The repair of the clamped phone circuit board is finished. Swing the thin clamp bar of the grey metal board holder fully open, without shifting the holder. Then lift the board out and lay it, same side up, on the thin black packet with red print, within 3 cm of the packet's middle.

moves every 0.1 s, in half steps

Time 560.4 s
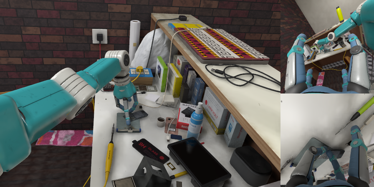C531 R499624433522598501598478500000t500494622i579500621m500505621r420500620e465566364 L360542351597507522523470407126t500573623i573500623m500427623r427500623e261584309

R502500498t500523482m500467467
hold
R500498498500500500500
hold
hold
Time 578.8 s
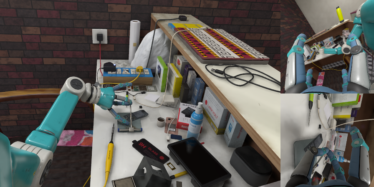C531 R499613429586540532551436442000t500496620i575500622m500507622r424500621e443602341 L360542351597507522523471407126t500573623i573500623m500427623r427500623e261584309

hold
R500508496
hold
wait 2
R500508498506498501500
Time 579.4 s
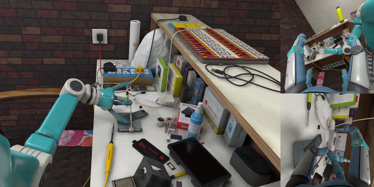C531 R499613429586538534551438441000t500496620i575500622m500507622r426500622e443603339 L360542351597507522523471407126t500573623i573500623m500427623r427500623e261584309

R500508498506496499500
R502508498506496497500
R502508498504494497500
R502508498504494497500
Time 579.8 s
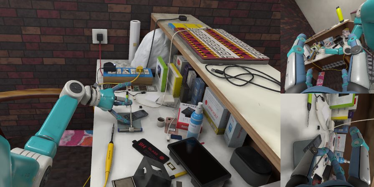C531 R499613429585536537552437442000t500496620i575500622m500507622r428500623e444604338 L360542351597507522523471407126t500573623i573500623m500427623r427500623e261584309

R502508496504494497500
R502508496504494497500
R502508496504494499500
R502508496504492499500
